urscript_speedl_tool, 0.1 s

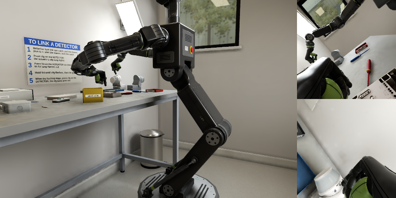R -289 -17 1870, 6 98 20, -96 0 29, 0, tips 21 44 81, 17 50 125, 6 43 74, -10 40 66, -22 38 60. L -287 61 1363, 31 86 41, -50 51 -70, 0, tips 21 -44 80, 17 -48 125, 6 -44 74, -10 -41 66, -22 -39 60. Base. Camera 988, 0 12 99, 100 1 0

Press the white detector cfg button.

speedl(in_tool([-0.014, 0.007, -0.045, 0.00, 0.00, 0.00]), a=5) # right
rq_move(255) # right
set_thumb([0.000, 0.000, 0.000]) # right
set_index([0.004, -0.010, -0.002]) # right
set_middle([0.000, 0.000, 0.000]) # right
set_ring([0.000, 0.000, 0.000]) # right
set_little([0.000, 0.000, 0.000]) # right
speedl(in_tool([0.005, -0.001, -0.002, 0.00, 0.00, 0.00]), a=5) # left
rq_move(255) # left
set_thumb([0.000, 0.000, 0.000]) # left
set_index([0.000, 0.000, 0.000]) # left
set_middle([0.000, 0.000, 0.000]) # left
set_ring([0.000, 0.000, 0.000]) # left
set_little([0.000, 0.000, 0.000]) # left
set_base([0.000, 0.000, 0.00])
